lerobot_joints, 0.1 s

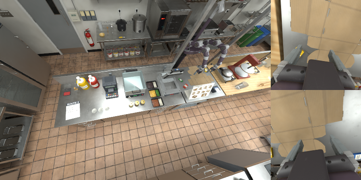R joints -17 54 23 69 5 30 11, 519 -39 130, 4 6 -100, 3 -100 -6, 94. L joints 11 57 13 84 8 25 -16, 512 264 129, 5 -5 -100, 3 -100 5, 94. Torso joints 947. Base. Camera 1306 -1551 1540, -41 14 -90, 21 98 6
{"right_j1.pos": -16.9, "right_j2.pos": 54.4, "right_j3.pos": 23.3, "right_j4.pos": 69.3, "right_j5.pos": 5.2, "right_j6.pos": 29.9, "right_j7.pos": 10.8, "right_grip.pos": 100, "left_j1.pos": 11.1, "left_j2.pos": 57.0, "left_j3.pos": 12.5, "left_j4.pos": 83.8, "left_j5.pos": 8.1, "left_j6.pos": 24.6, "left_j7.pos": -16.5, "left_grip.pos": 100, "t1.pos": 946.7, "forward.pos": 0.0, "left.pos": 0.0, "turn_left.pos": 0.0}

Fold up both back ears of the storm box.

{"right_j1.pos": -15.1, "right_j2.pos": 57.7, "right_j3.pos": 24.3, "right_j4.pos": 67.9, "right_j5.pos": 6.9, "right_j6.pos": 27.7, "right_j7.pos": 7.5, "right_grip.pos": 93, "left_j1.pos": 12.8, "left_j2.pos": 61.3, "left_j3.pos": 13.0, "left_j4.pos": 80.6, "left_j5.pos": 9.2, "left_j6.pos": 24.2, "left_j7.pos": -19.2, "left_grip.pos": 82, "t1.pos": 946.5, "forward.pos": -0.1, "left.pos": 0.1, "turn_left.pos": 0.0}
